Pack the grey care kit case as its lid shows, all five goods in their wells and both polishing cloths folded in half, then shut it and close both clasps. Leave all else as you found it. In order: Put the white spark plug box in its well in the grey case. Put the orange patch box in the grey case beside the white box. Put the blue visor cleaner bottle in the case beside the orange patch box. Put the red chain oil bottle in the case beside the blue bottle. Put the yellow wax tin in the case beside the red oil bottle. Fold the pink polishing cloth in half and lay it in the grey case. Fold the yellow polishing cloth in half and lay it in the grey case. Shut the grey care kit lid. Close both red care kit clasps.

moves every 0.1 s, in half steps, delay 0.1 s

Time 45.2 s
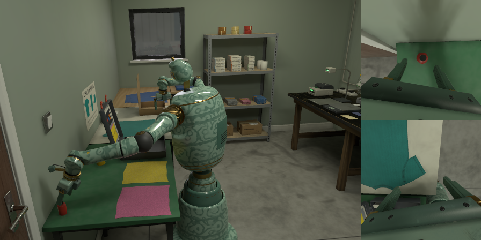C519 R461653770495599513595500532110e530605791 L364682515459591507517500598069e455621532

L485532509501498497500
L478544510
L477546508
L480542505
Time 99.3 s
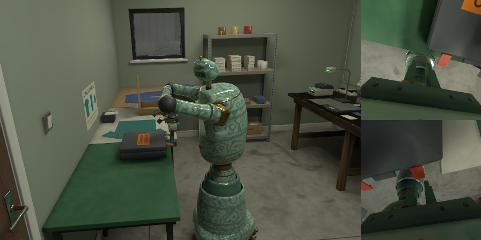C519 R477678713520598502492500600018e477615783 L482674655495600498490501600022e479593588

Re500506500 L500526571e476530568
L500522547
L498512521503500501500
L499504507
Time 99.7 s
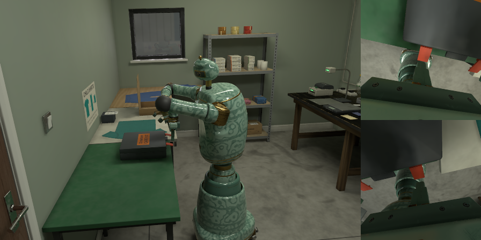C519 R477678714521598503492499600000e477616783 L482679670495600498491501600000e474598604

hold
hold
hold
R497516497497498499500 L502516499
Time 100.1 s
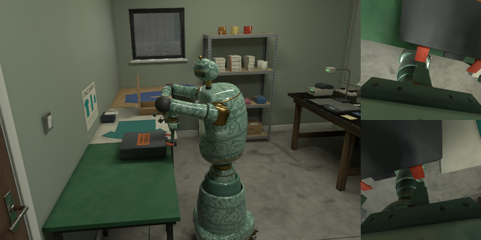C519 R477678713520598503492499600000e477616783 L482680671495600499491500600000e474599605

R493534494496496502500 L499532498
R489550494496496511500 L493546499
R485556496497498521500 L488552499
R480548496497498528500 L481544498
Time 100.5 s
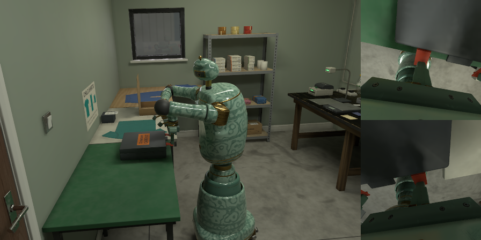C519 R475686713516599501489501599000e476619783 L481687671495600499491500600000e473603605

R473536495496500530500 L472532497
R471520496496500524500 L471520496
R477508498499500516500 L476510496
R484502499 L486502498
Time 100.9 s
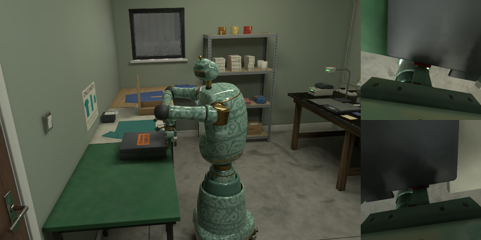C519 R470693712498600499489501599000e476622783 L476693671495600499491500600000e472609605

hold
R488502499498500501500
hold
R493500499
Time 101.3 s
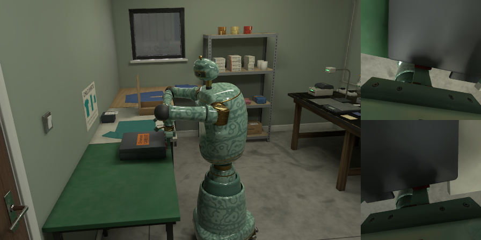C519 R469693712496600499489501599000e476622783 L475694670495600499491500600000e472610604

hold
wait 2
R500494500500500496500 L505496502502500495500
R507484501502500490515 L512486503503500488515
R512460501502500486500 L516460501501498484500
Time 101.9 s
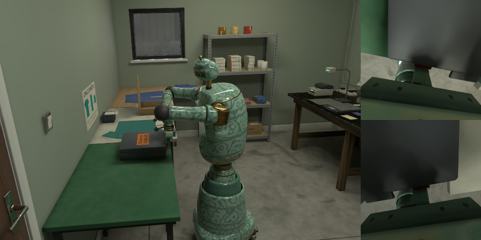C519 R469693712498600499489501599000e476622783 L475693671498600500491499600000e472610604

R510432502501500484524 L513432499501500484530
R502412508502500486500 L504412494502500486500
R490402511501500488522 L491402486501500488521
R477406517501500493500 L480406476e518454467
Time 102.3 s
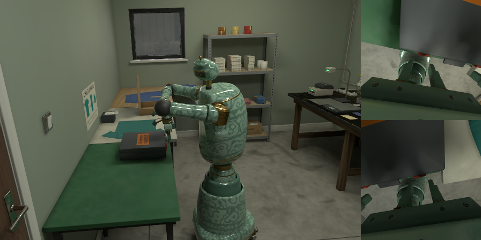C519 R470678713508600500489501599053e477616783 L476678670508600502491499600054e474603601

R469418523501500497509 L476420472498500496509e518462467
R473440522 L479440474
R483460515 L484460481
R493480508 L493480490
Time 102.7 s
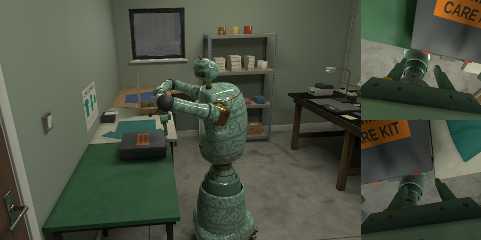C519 R464662717510599500489501599070e480607786 L472663665510599501491500600070e478594594

L497492497500500500500
R500498500 L500498500
hold
hold
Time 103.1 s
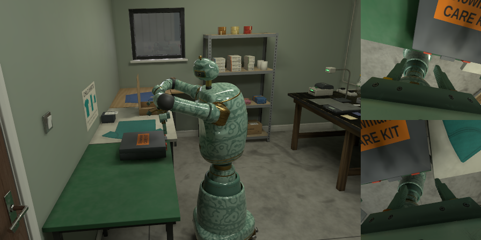C519 R464661718510599500489501599070e481606786 L471661664510599501491500600070e478592593

hold
hold
hold
hold
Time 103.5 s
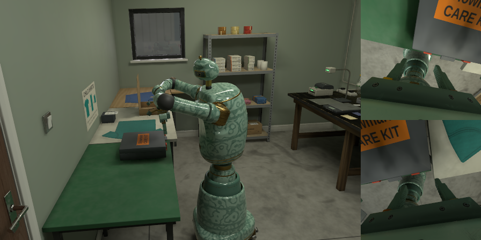C519 R464661718510599500489501599070e481606786 L471661664510599501491500600070e478592593

hold
hold
hold
hold
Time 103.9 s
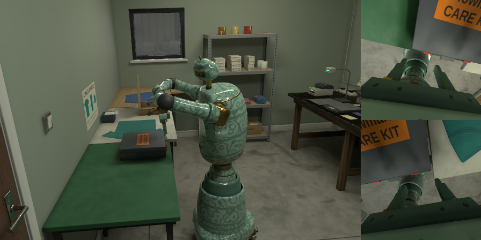C519 R464661718510599500489501599070e481606786 L471661664510599501491500600070e478592593

done
